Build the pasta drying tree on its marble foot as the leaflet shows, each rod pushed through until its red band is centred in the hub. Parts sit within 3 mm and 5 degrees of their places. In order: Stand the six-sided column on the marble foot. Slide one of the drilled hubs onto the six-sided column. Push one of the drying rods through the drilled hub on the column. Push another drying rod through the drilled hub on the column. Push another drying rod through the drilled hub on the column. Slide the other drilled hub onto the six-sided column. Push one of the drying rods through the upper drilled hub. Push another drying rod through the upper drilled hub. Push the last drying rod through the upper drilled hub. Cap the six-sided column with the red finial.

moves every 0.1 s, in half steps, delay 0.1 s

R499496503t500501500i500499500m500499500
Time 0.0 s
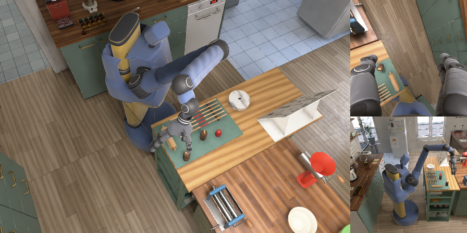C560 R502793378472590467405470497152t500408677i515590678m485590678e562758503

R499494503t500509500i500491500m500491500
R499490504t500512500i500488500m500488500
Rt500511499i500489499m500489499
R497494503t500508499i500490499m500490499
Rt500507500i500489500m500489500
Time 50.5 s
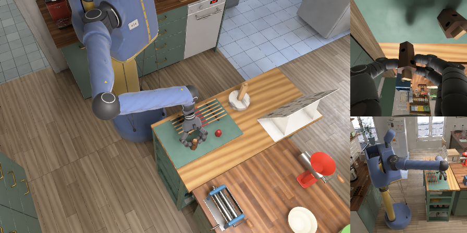C560 R543849416524586455588500547032t500467659i515521660m485522660e438732404

R574440579506472504500t500509498i500492496m500491496e550476518
R574438579507470502500e543476518
R572440580507470502500e539476517
R573440584507470502500e542474520
R572442586504470501500e542478520
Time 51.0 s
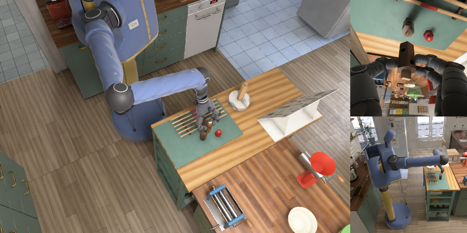C560 R561835435530589465575500566032t500467660i515521660m485521660e449726408

R568446589504470499500e543480522
R567450592504470499500
R568452594506470498500
R567458592506470498500i500491495e545496523
R570464593503470497500e548494527
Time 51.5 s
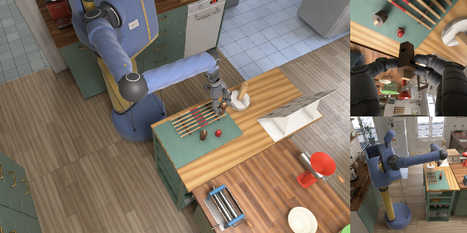C560 R580822459538590478554498584032t500467660i515521660m485521660e462719415

R572466595503470495500e551496530
R575470596503470495500e552500532
R574474594503470495500e552504532
R575478596502472493500e555508535
R574480594502474493500e559508540
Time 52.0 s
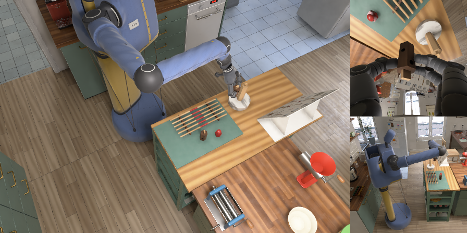C560 R600814484545589492528495596032t500467660i515521660m485521660e478717425

R576488593501480496500e563508547
R572496588501486496500e567514552
R559514573e556522543
R541526550501496497500e541526531
R519532526
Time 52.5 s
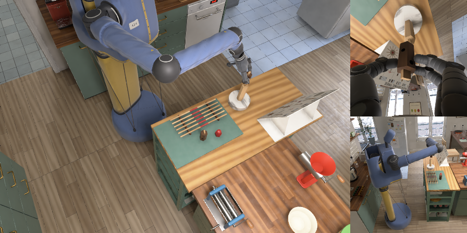C560 R619813508548588500512494599032t500467660i515521659m485521660e496718438

R503530510
R496516501
R498504501
hold
hold
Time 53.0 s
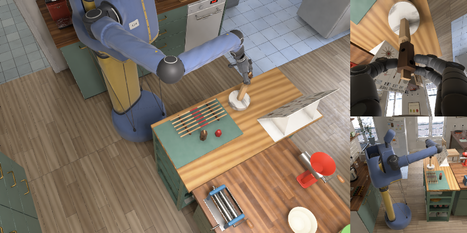C560 R621819510549587501511493599032t500467660i515521659m485521660e499722440

Ri500491494m500491495
hold
hold
hold
R500502500494506500500
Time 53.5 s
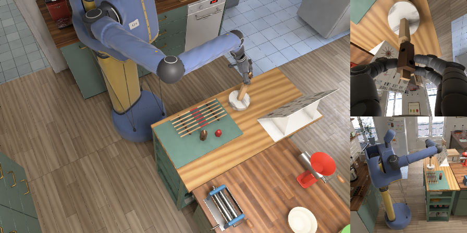C560 R622819511549587501511493599032t500466660i515521659m485521659e499722440

R501506496491508499500
R500504500494506500500
hold
hold
hold
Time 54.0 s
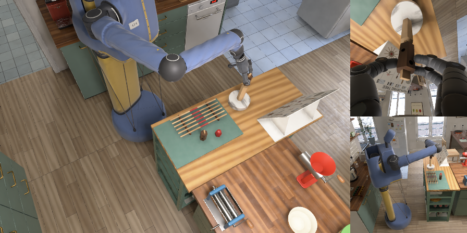C560 R622820509549587495515497599032t500466660i515521659m485521659e500722442

hold
R501498504498500501500
R501500504494502500500
R501502504494504500500
R499504504496502501500
R499506503
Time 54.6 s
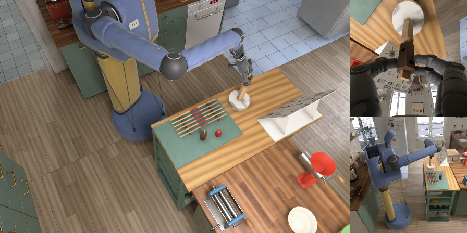C560 R622821509548587492517500599032t500466660i515521659m485521659e502721444

R499508503
R499508503
R499508504
R499508504
R499508504
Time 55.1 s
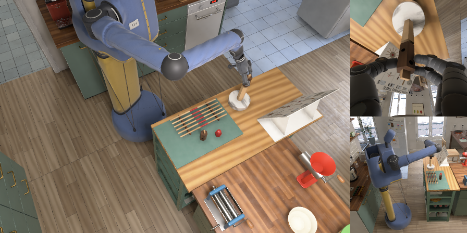C560 R622823509548587492516500599032t500466660i515521659m485521659e503722444

R499508503
R499506503
R499504503
hold
hold
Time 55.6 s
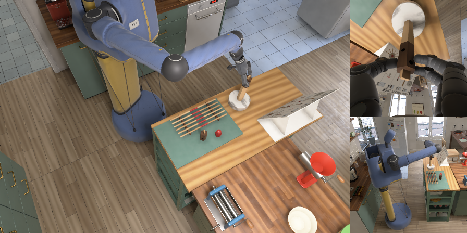C560 R622826509548587492516500599032t500466660i515521658m485521659e503724444

Rt500505498i500495497m500496498
Rt500500499i500499500m500499500
Rt500499502i500502500m500501500
Rt500498505i500503500m500503500
Rt500497507i500505500m500504500
Rt500494509i500511500m500511500
Rt500494506i500512504m500513504
Rt500497501i500510505
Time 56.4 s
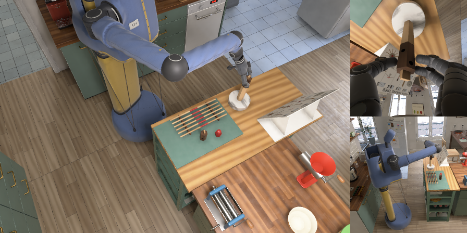C560 R622826509548587492516500599043t500461668i515526658m485526659e503724444

Rt500502494
Rt500502493
R495490504t500503494i500501500
R487474506t500502496
R477456507e487474494
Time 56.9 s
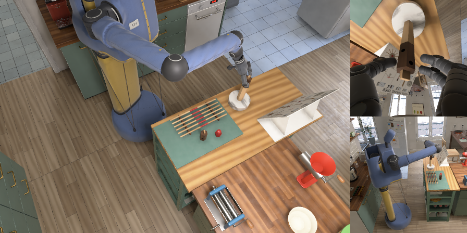C560 R621825509548587492516500599053t500460664i515536663m485536663e503724444

R471448509e483464493
R464448505t500508497i500492497m500492497
R450456501t500511497i500488497m500488497
R432474492497498503500t500510498
R412502480493494504500t500506499
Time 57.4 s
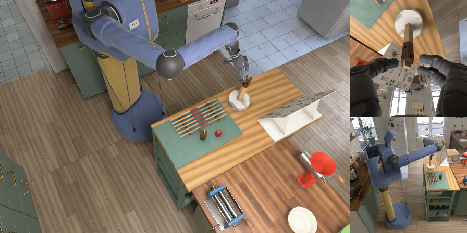C560 R612813510548587492516500599039t500468659i515530661m485530661e497715441

R399524473490490507500t500507500i500495500m500495500
R396536470485486511500t500504500i500495500m500495500e457494465
R398542470483484514500t500502500e464492474
R400548469482484516500t500498500i500499500m500499500
R400550469482482516500t500500499i500498499m500498499
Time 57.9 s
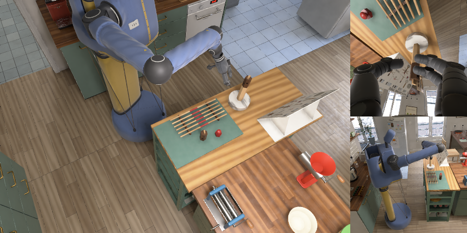C560 R586820502544589487506511599021t500477659i515521660m485521660e485712431

R400550469482482516500t500502500i500499500m500499500
R397548468482482516500t500502499i500498499m500498499e471494482
R397546468482482516500t500502500i500500501m500500501e475464493
R398546470483482518500e479470494
R399546472485482518500i500501500e479496488
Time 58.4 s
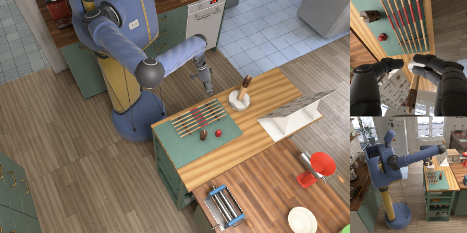C560 R559833492535591479487527595019t500478658i515519660m485519660e477710426

R399550472485482518500
R399550472485482519500
R399550472485484519500
R399552473487484519500e487526485
R402552477488484516500e484530482
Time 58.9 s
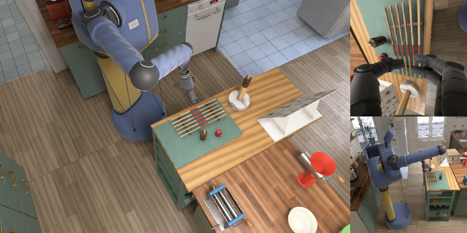C560 R531847483525593472467536587019t500479658i515520660m485520660e473712423

R406552475490488514500e477538474
R417550476492492509500e472544471
R434548479496496506500e470544472
R457540484e471538476
R484534488e480534483
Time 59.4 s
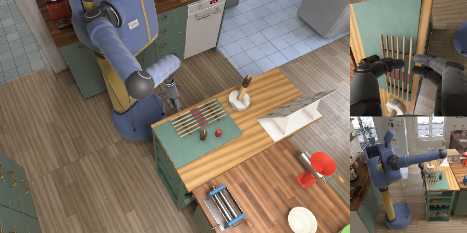C560 R508861475519592467454538580019t500479658i515520660m485520661e467722417

R500524494
hold
hold
R499496503
hold
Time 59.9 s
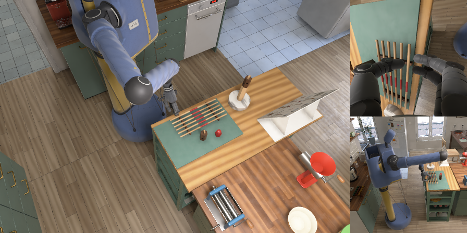C560 R506867473519593467454538580019t500479658i515520660m485520661e466727416

hold
hold
R504512499
R507526496501500502500
R506534494
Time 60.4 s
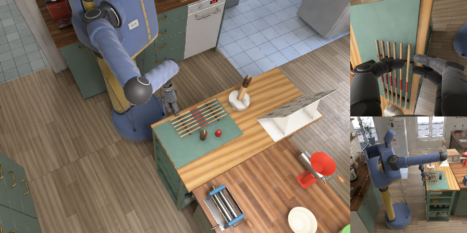C560 R506868473519593467454538580019t500479658i515520660m485520661e466728415

R506534492
R506532492
R504526494
R503522495
R503518495e489516493
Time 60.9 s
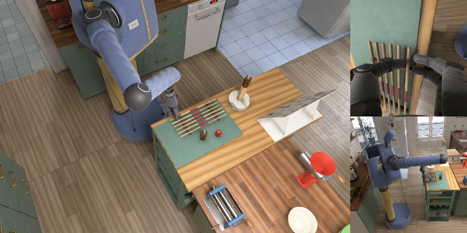C560 R508877470518593467454537581019t500479658i515520660m485520661e464736414

R502510499
hold
hold
Rt500504500i500496500m500495499
Rt500505500i500495500
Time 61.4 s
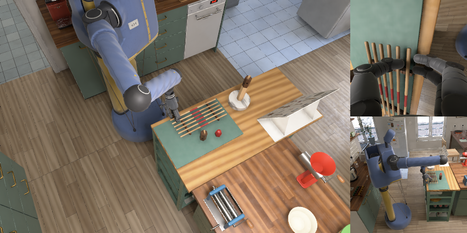C560 R509880469518593467454537581019t500479658i515520660m485520660e464738413

Rm500495500
Rt500503500i500495500m500495500
Rt500503500i500495500m500495500
Rt500503500i500495500m500495500
Rt500504500i500495500m500495500
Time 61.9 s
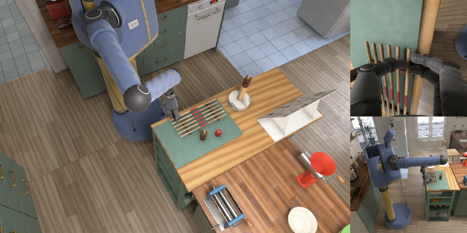C560 R509880469518593467454537581005t500485659i515513660m485512660e464738413

Rt500501500i500495500m500499500
Rt500501499i500499499m500498499
Rt500506496i500496497m500495497
Rt500511493i500493495m500492495
Rt500512493i500492495m500491495
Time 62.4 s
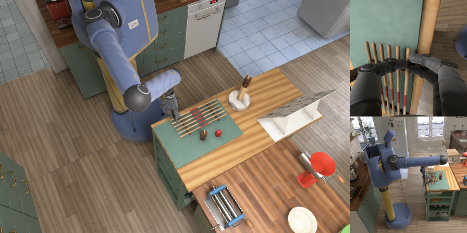C560 R509880469518593467454537581003t500485659i515510660m485510660e464737413

R499496503t500513492i500490494m500490494
R499484504i500490495
R498468507
R493450517
R488440527
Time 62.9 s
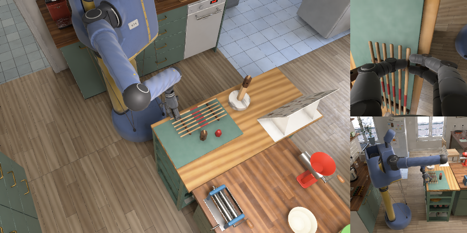C560 R508875470518593468454537581002t500486659i515510660m485510660e464735413

R488444527e505456509
R490456522e505462509
R494474514
hold
hold
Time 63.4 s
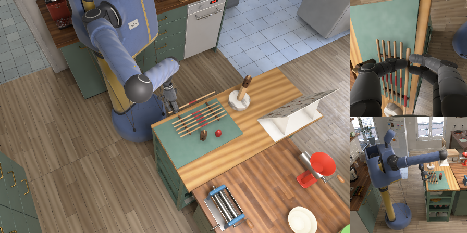C560 R506865475518593467454537581002t500486659i515510660m485510660e467725416

hold
hold
hold
hold
R510482505
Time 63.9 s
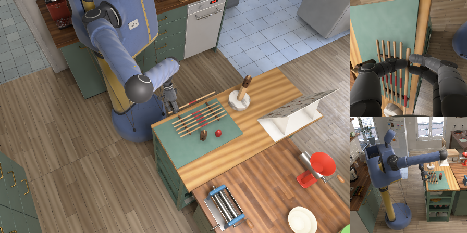C560 R506865474518593467454537581002t500486659i515510660m485510660e467725416

R521464508
R533444512497506499500
R542430514497512499500
R551414515497516499500e519426532
R556404518497518499500e518418536
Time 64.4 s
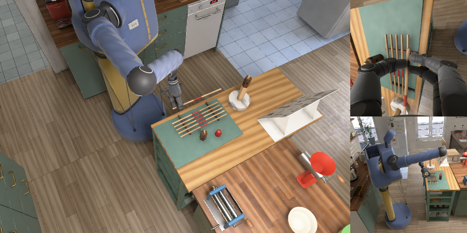C560 R514852476517592465459538583002t500486659i515510660m485510660e470716420

R558406517496518499500e521424539
R562416516496516499500e522432541
R562438518497512499500e525426553
R556460518e529420564
R545480517e525432557
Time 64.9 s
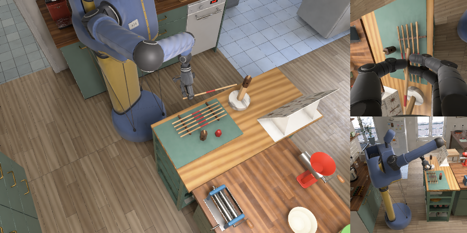C560 R530832480513591461471541586002t500486659i515510660m485510660e478694434

R533490512e515464533
R517496507e504494507
hold
hold
R499498503499500498500
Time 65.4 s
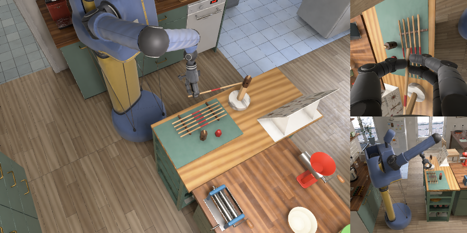C560 R536830481513591461471541586002t500486659i515510660m485510660e482685443

hold
hold
hold
hold
R503500503
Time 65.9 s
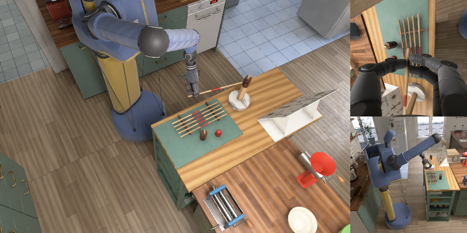C560 R536830482513591461471541586002t500486659i515510660m485510660e483685443

R508500504
R509500503
R512500505
R510500505m500490495
R510500505
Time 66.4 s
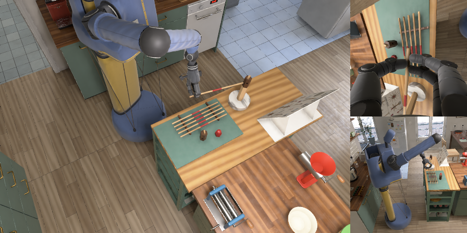C560 R538831482513591461471541586002t500486659i515510660m485510660e484685443

R510498505
R511498507
R509498508
R509500508
hold
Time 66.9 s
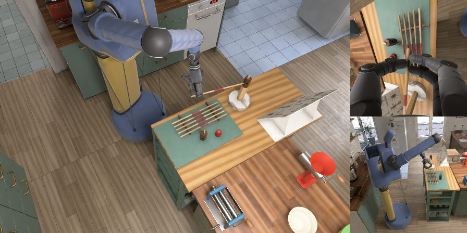C560 R541831482513591461471541586002t500486659i515510660m485510661e485686444

hold
hold
R514494510500500500500t500511492i500492495m500492496
R531494517t500510493m500493496
R550494526499502503500t500509494i500493496m500493497
R564492530i500494496m500494497e541506535
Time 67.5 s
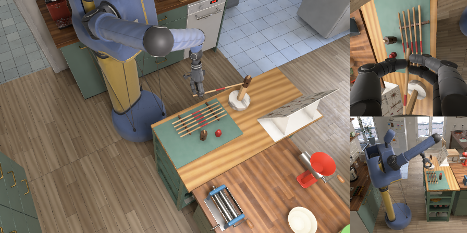C560 R544831484513591461471541586002t500486659i515510660m485510661e488687446

R573494531500502500500e542508539
R576496528t500508495i500494497
R578498528
R578498528m500495498
R576500528i500495497
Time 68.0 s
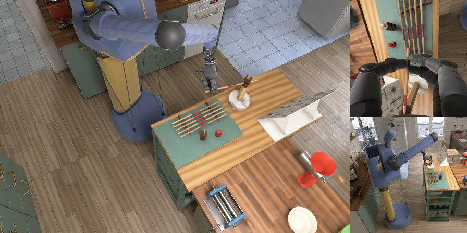C560 R564831491511591461472541587002t500486659i515510660m485510661e499689457

R576498526e541518542
R564498524t500507495e533512538
R550498520
R536498514
R526498510
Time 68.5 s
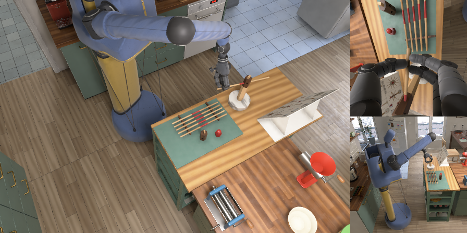C560 R582831497511591461472541587002t500486659i515511661m485510661e509692467

R513500508
R506500504
hold
hold
hold
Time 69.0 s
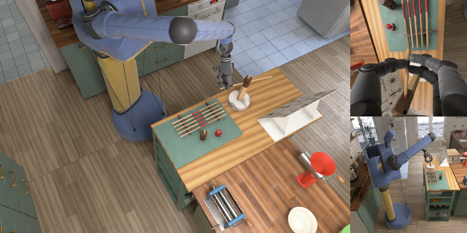C560 R586831498512591461472541587002t500486659i515511661m485510661e511694469

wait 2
Rt500505497i500496498m500496498
Rt500501499i500499499m500499499
Rt500499500i500501500m500501500
Rt500497500i500503500m500503500
Rt500496500i500504500m500504500
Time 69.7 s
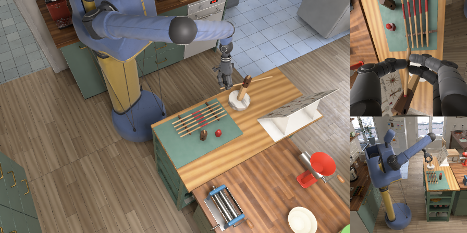C560 R586831498512591461472541587003t500485659i515511660m485511661e511694469

Rt500493500i500509500m500509500
Rt500495500i500507500
Rt500498500
hold
hold
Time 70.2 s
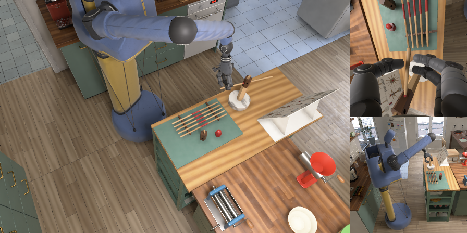C560 R586831498512591461472541587018t500479659i515520661m485520661e511694469

R497494505m500500499
R495478512e499486511
R494460521t500499500e495464523
R490448526e490456522
R478448524
R454466508
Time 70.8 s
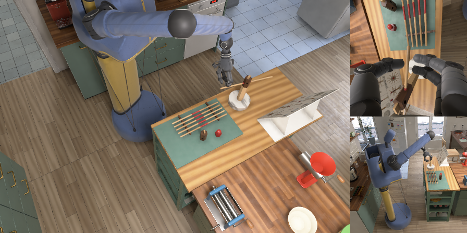C560 R585824501512591460472541587019t500479659i515520661m485520660e509686472

R431490493501498502500
R410514476501494502500
R401534465501492502500e457506436
R400548456503492501500e455516430
R406554450503492501500e455526426
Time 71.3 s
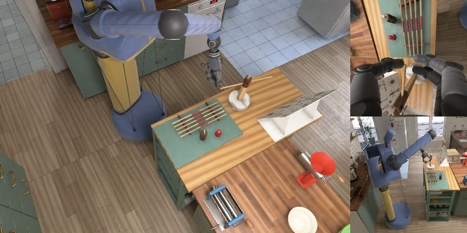C560 R566824497513591461469541586019t500478659i515520661m485520660e499682462

R413558446501492502500e457536425
R417564443501492502500e455542426
R415566445503490501500e452548427
R411564451503490501500e447546427
R405560459501490502500
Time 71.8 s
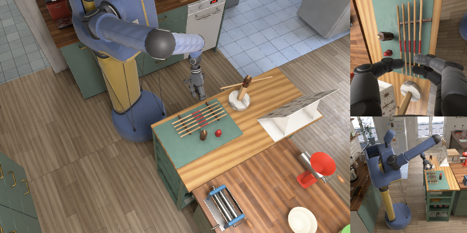C560 R542841482516592464461539583019t500478659i515520661m485520660e487691443

R402558464501492502500
R404560468501492502500
R411558470500494500500
R424552474500496500500e433580429
R445546480e428600426
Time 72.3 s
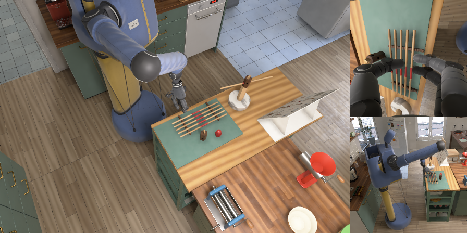C560 R517858471518592466455538581019t500478659i515520661m485520660e474704426

R472540484e441596441
R493530490e469564468
R501516497
hold
hold
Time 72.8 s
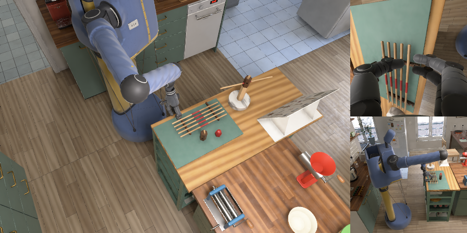C560 R510868467518593467454538580019t500478659i515520661m485520660e463723415

hold
hold
hold
hold
hold
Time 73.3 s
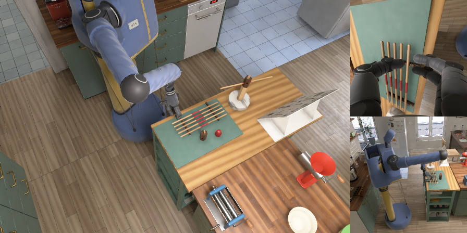C560 R510867467518593467454538580019t500478659i515520661m485520660e463723415

R504510501
R509524495
R508532491e474552479
R508532491502500499500e459566471
R504530492e465554477
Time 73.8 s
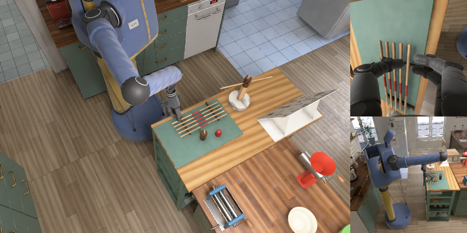C560 R511872466518593467454538580019t500478659i515520661m485520660e462728414

R506526492e481538487
R505522496
R503516497
R502510499
hold
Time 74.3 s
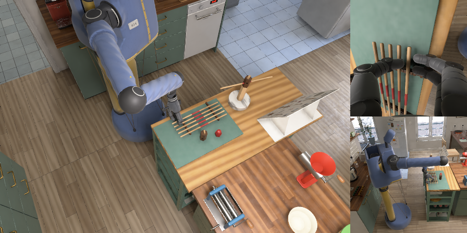C560 R513879463518593467454537581019t500478659i515520661m485520660e459737411

hold
Rt500505499i500495499m500496500
Rm500495500
Rt500505500i500495500
Rt500504500i500495500m500495500
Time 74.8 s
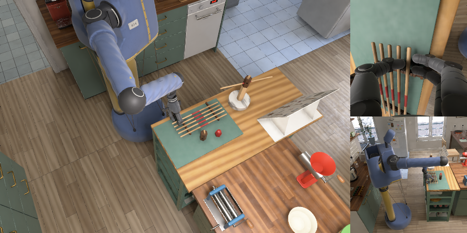C560 R513880463518593468454537581013t500482658i515517660m485517660e458738411

Ri500495500m500495500
Rt500503500i500495500m500495500
Rt500501500i500495500m500495500
Rt500501499i500499499m500499499
Rt500505496i500496497m500496497
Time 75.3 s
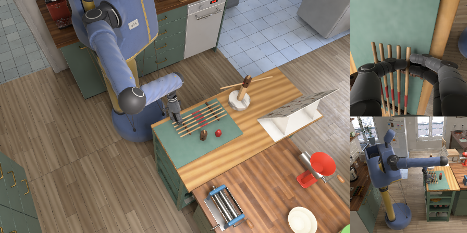C560 R513880463518593468454537581004t500485659i515511661m485511660e458738411

Rt500510493i500493495m500493495
R499496503t500507496i500495497m500495497
R499482504t500508496i500493497m500493497
R498466507t500509496
R493450517t500509495i500492496m500492496
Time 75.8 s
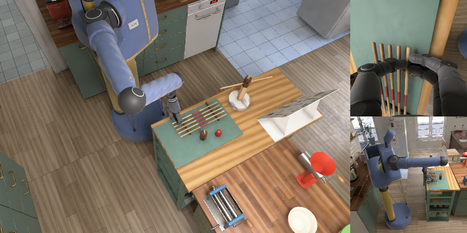C560 R513879463518593468454537581002t500486658i515510660m485511660e458737411

R489440525t500510494i500491495e499456504
R488444527e502456506
R491456524t500511493i500490495m500490495
R494476514
hold
